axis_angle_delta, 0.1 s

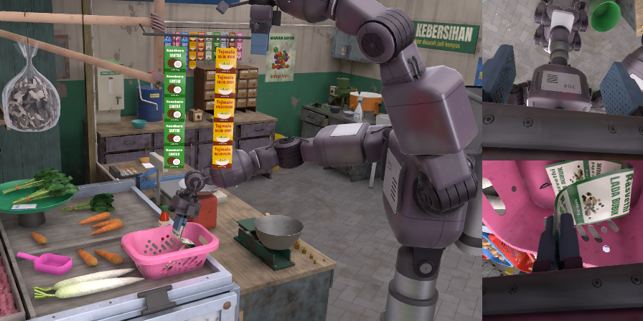R 792 -239 960, 27 24 -93, -74 -56 -36, 2. L 526 68 1617, 0 0 -100, 0 -100 0, 94. Camera 455 1396 1727, 7 -95 -30, -99 -9 5

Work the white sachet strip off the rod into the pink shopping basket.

right position: -0.5 -0.4 -2.5; rotation: 0.30 -0.72 0.63 0.7; gripper: 0.0
left position: 0.0 0.0 0.0
